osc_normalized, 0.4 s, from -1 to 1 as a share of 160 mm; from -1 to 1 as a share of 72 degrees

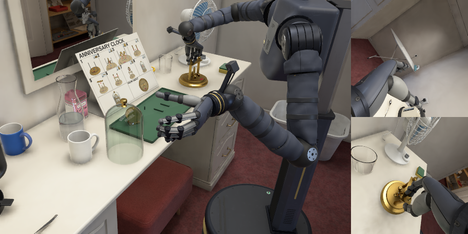R 413 -431 135, 0 0 -100, -44 -90 0, 25, tips 14 27 124, 24 66 126, 6 67 125, -10 40 66, -22 39 59. L 446 562 390, 97 20 12, 19 -98 10, 96, tips 15 12 123, 21 -106 124, 4 -106 125, -13 -107 122, -28 -104 102. Camera 372 1229 762, 5 -86 -51, -99 -9 5

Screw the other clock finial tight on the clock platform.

[-0.006, -0.003, 0.001, 0.001, 0.002, 0.543, 0.49, 0.000, 0.000, 0.000, 0.000, 0.000, 0.000, 0.000, 0.000, 0.000, 0.000, 0.000, 0.000, 0.000, 0.000, 0.000, 0.001, -0.001, 0.000, 0.000, 0.000, 0.000, -1.00, 0.000, 0.000, 0.000, 0.000, 0.000, 0.000, 0.000, 0.000, 0.000, 0.000, 0.000, 0.000, 0.000, 0.000, 0.000]
